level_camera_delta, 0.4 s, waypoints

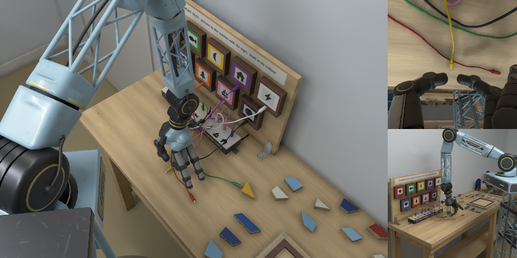R -85 1107 680, -18 95 -25, 72 -5 -70, 18, tips 0 -22 158, 30 125 157, 0 20 160, -30 125 157. Base. Camera 1156, 0 80 60, 100 0 0

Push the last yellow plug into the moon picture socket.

R498541498508500492499t500500500m500501500r500500500 B500500500
